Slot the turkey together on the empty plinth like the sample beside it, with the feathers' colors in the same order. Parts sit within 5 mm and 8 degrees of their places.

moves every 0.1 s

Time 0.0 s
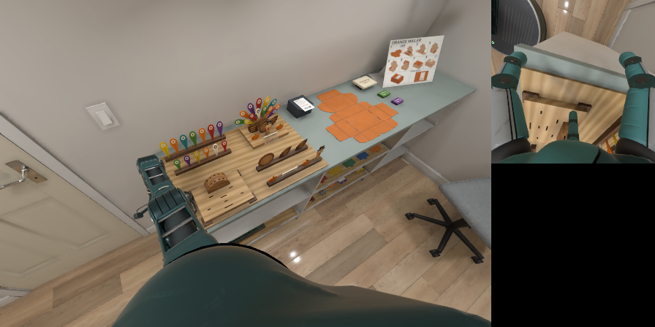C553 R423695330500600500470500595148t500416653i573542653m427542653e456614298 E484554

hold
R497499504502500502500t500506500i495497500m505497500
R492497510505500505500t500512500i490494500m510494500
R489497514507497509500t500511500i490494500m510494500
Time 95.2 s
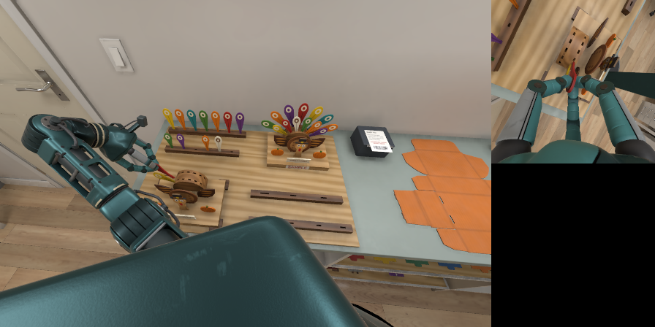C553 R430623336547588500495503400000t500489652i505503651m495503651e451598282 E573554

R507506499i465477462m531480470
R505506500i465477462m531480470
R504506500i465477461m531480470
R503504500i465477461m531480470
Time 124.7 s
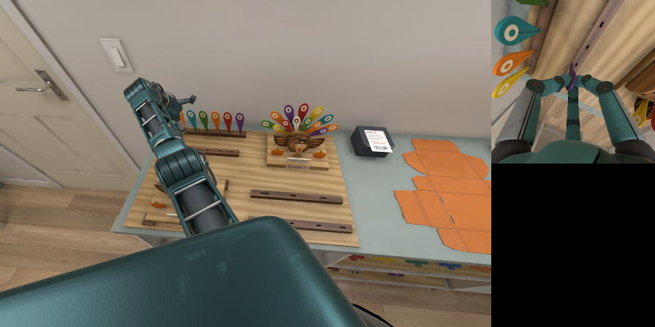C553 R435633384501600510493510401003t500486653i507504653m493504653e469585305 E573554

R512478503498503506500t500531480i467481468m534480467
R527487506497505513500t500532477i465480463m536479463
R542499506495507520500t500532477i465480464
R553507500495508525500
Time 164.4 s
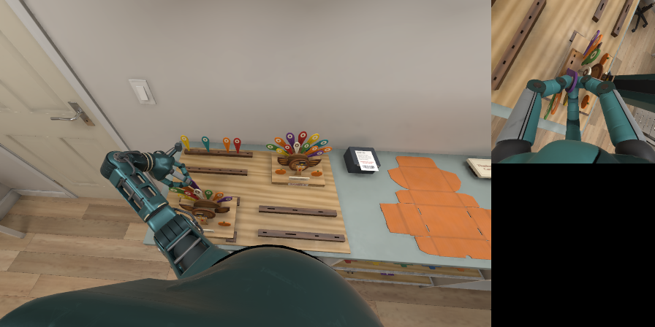C553 R446658344558582498497499400000t500489652i506503650m495503651e460623285 E520554

Rt500518490i481489486m518489486
R500499500t500500501i499500500m501500500
Rt500499500i501500500m499500500
R500499500t500499500i501501500m499501500
R499496500t500499499i501501499m499501499
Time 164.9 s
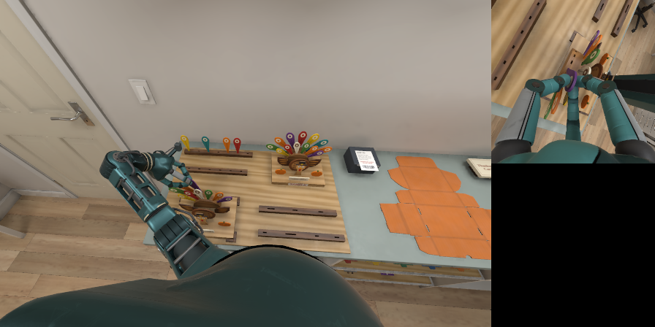C553 R446657344558582498497499400004t500486653i508504651m493504652e460623285 E520554

R497491501t500499499i502501499m498501499
R495482502t500494499i508504500m491505500
R494475503t500492499i510506501m490506500
R494467507500500501500t500495500i507504502m493504501
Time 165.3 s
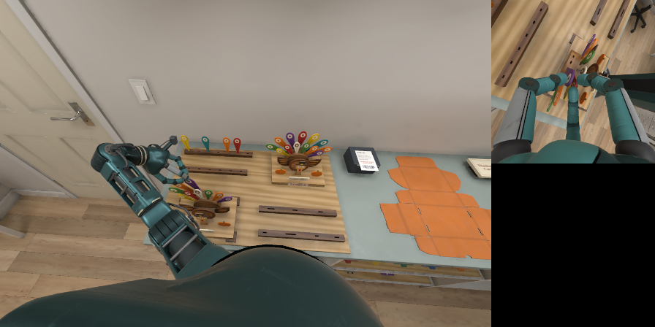C553 R444649345558582498497499400021t500479652i515509651m485509652e458620286 E520554

R496461512501500502500t500500501
R502458523501500504500
R510460534501499505500
R519471543502498506500
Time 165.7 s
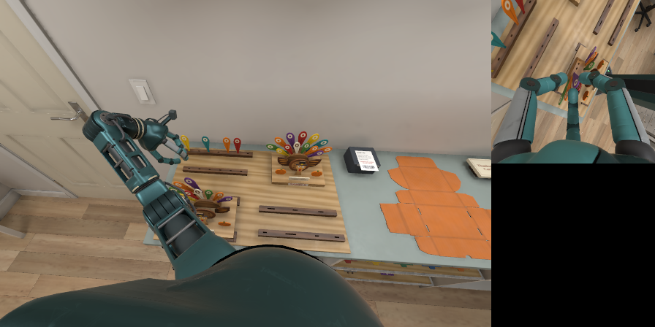C553 R446631357552585500498501400022t500481653i517510653m483510652e456611295 E520554

R526486548502497507500
R531499549502497508500
R533507548503497509500
R535514545503497510500
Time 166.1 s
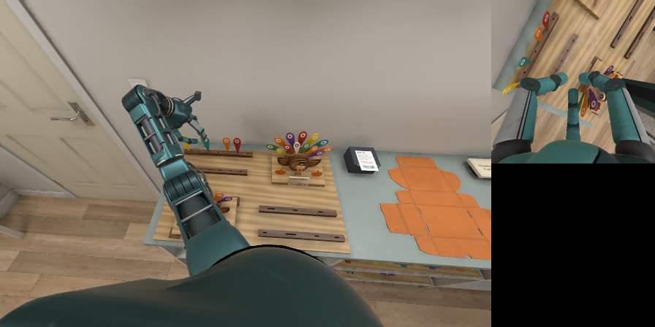C553 R458632379541591504502504400022t500481653i517510653m483510652e465606306 E520554

R537519542504498510500
R538523539505499511500
R539526536505500512500
R540530532505501512500
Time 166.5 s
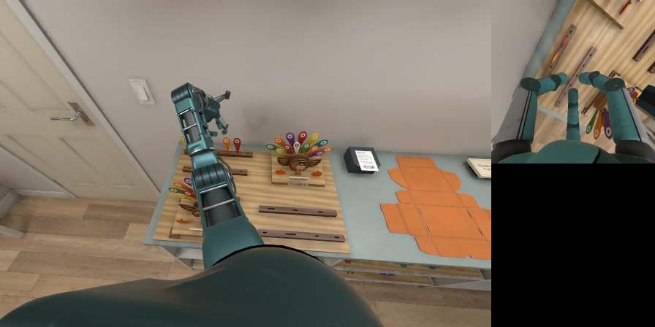C553 R475642396526596510501510400022t500481653i517510653m483510652e479607313 E520554

R539533529506501512500
R533534523506502511500
R525534516505502509500
R515532509503501506500
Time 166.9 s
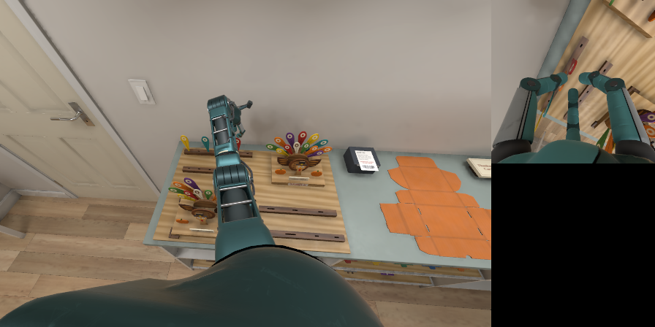C553 R487657405511598515497516401022t500481653i517510653m483510652e491609315 E520554

R507528504
R502524502
R500521501
R500516501
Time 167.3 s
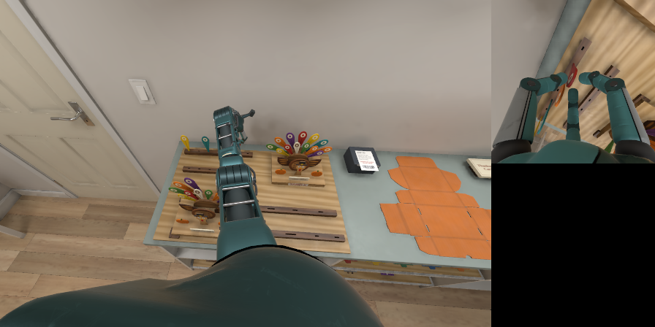C553 R488667407510598516496516401022t500481653i517510653m483510652e493609315 E520554

R500512501
R500507500
hold
hold
hold
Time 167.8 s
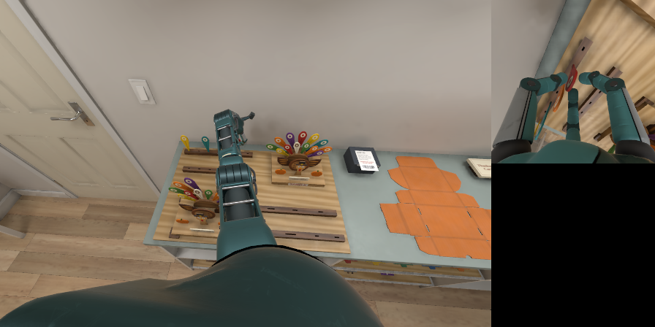C553 R488669407510598516496516401022t500481653i517510653m483510652e493609315 E520554

R500501500t500506500i496497500m504498500
hold
Rt500506500i495497500m504498500
Rt500506500i495497500m504498500
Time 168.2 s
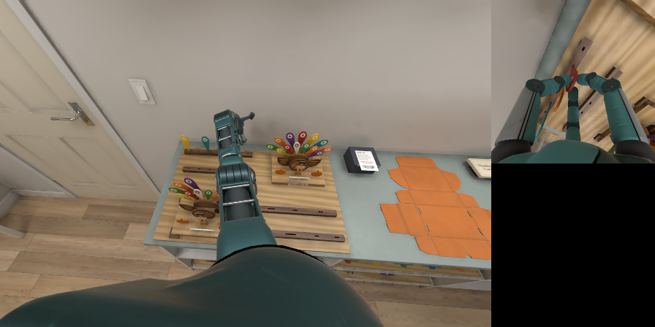C553 R488669407510598516496517401012t500487653i513507653m487508652e493609315 E520554

Rt500506500i495497500m504498500
Rt500501499i495497500m504498500
R500499499i494497499m505497500
R500497500i494496499m500500499
